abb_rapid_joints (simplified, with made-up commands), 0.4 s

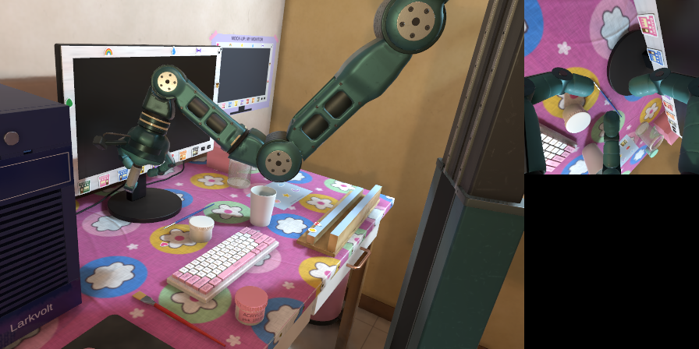R joints -6 29 96 15 -108 86, 591 17 186, 39 -38 -84, 8 -89 45, 40, tips 0 -28 136, 24 14 137, -25 15 136. Torso joints 688. Base. Camera 188 798 548, 14 -92 -36, -98 -19 11
MoveAbsJ [-5.7,28.6,96.2,15.4,-107.8,86.0], v10, fine, tool0;
g_MoveTo 40.4;
Set_thumb [0.0,-28.4,136.2];
Set_index [24.3,14.0,136.6];
Set_middle [-25.1,14.5,136.3];
Set_torso [688.2];
Set_base [0.0,0.0,0.0];

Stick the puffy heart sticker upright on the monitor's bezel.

MoveAbsJ [5.0,27.1,85.0,33.4,-103.3,97.2], v300, fine, tool0;
Set_thumb [0.0,-28.1,136.2];
Set_index [24.5,13.9,136.5];
Set_middle [-25.0,14.3,136.2];
Set_base [-0.1,0.0,0.0];
